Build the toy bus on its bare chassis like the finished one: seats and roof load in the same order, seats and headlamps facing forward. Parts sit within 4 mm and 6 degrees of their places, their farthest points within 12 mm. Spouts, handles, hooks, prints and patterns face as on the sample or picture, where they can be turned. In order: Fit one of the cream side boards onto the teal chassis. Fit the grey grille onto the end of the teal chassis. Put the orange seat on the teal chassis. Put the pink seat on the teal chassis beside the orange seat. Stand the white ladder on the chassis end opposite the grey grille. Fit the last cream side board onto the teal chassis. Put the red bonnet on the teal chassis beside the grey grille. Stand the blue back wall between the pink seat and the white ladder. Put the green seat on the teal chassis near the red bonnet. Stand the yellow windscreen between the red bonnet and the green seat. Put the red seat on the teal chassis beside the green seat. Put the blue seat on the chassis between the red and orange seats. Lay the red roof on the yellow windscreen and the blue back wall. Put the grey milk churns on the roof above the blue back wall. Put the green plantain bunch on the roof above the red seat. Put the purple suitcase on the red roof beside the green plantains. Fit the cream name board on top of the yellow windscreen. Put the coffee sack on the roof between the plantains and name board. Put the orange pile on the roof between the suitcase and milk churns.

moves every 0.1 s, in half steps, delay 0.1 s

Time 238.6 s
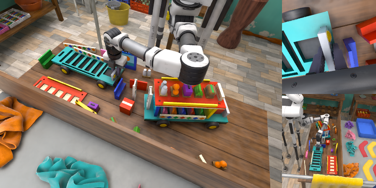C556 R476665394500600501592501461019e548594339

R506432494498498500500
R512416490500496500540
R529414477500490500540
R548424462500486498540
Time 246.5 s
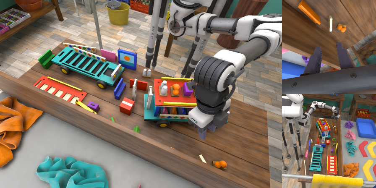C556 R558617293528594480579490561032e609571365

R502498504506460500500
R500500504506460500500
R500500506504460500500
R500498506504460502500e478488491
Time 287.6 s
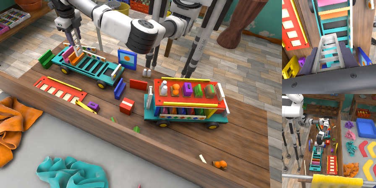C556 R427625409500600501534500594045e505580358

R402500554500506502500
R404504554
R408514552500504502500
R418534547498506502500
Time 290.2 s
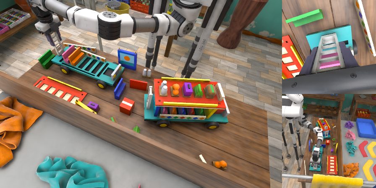C556 R391647431499600501540499592045e474593392

R500510500
R500512500
R500514500
R500514500
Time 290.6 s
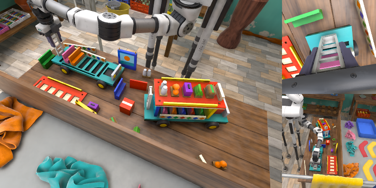C556 R391649431499600501540499592045e474594391

R500514500
hold
hold
hold
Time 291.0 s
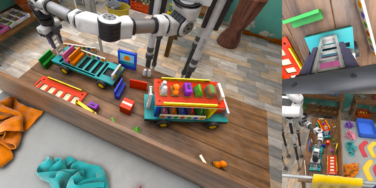C556 R391651431499600501540499592045e474595391

R500502500500500500510
R500500500500500500507
hold
hold
hold
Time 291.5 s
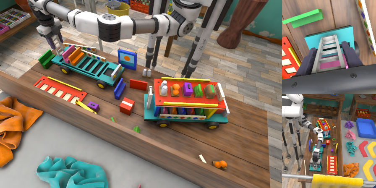C556 R391651431499600501540499592055e474595391

hold
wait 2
R500482500
R500460500
R500430502
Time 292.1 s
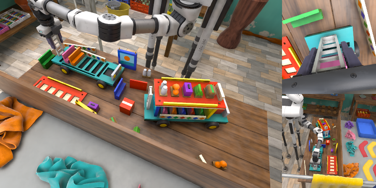C556 R391650431499600501540499592052e474595391

R500412502
R500402506500498500500
R502406510
R503426520500496500500
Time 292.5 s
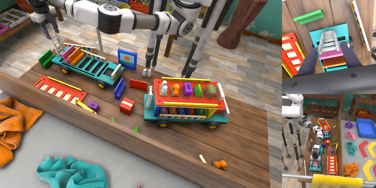C556 R391633432499600501539499592052e474586394

R505452530500492500472
R504486544500488500500
R506516558500484500500
R505550570500482498500
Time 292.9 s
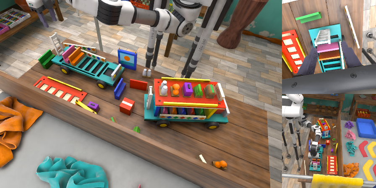C556 R392622438499600502534499594052e474581399

R507572574500480498500
R506592562500484500500
R504602546500488500500
R503606534500490500500
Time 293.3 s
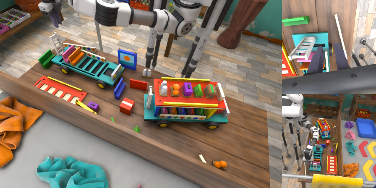C556 R394635452500600501522499598024e471587404

R503602530500492500500
R503588528500494500500
R501570520500496502500
R501548514
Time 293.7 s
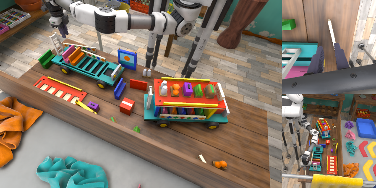C556 R394656459500600501515499599024e468597406

R502530508502498500500e500524498
R500514504
hold
R500500500
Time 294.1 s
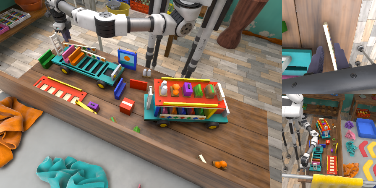C556 R394664461500600502514498599024e468602406

hold
R502500500
R512504498
R526510495
R542516492
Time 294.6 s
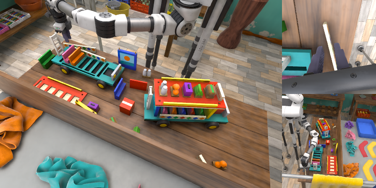C556 R395664461500600502514498599024e468602405

R552520492500502500500
R554520494
R548520494
R534524495
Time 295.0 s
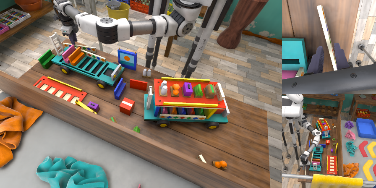C556 R405668459499600502515499599024e471602396

R520530497
R508532500
R502532500
R500526500
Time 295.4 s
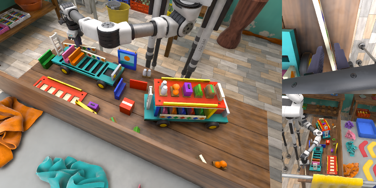C556 R410674459499600502515499599024e473605392

R500516500
R500506500
hold
R500500500500500500476
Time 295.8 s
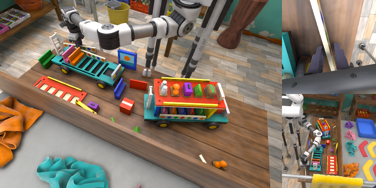C556 R410677459500600502515498599024e472607392

hold
hold
hold
hold
